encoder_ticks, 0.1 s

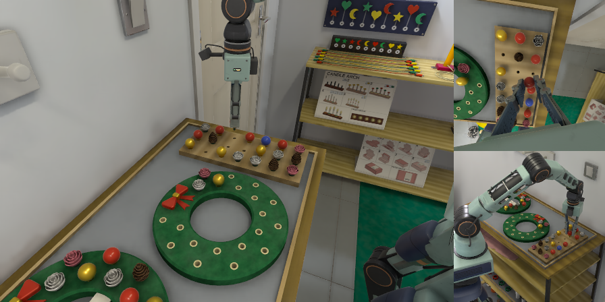R joints 12 50 31 87 -30 51 -12, 590 78 103, 1 0 -100, 65 -76 1, 24. Torso joints 423. Base. Camera 173 592 471, 53 -61 -59, -75 -66 1
2187,2617,2397,3035,1703,2632,1909,24,423,0,0,2048

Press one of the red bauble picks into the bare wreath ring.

2163,2581,2403,3078,1713,2627,1946,16,423,0,0,2048
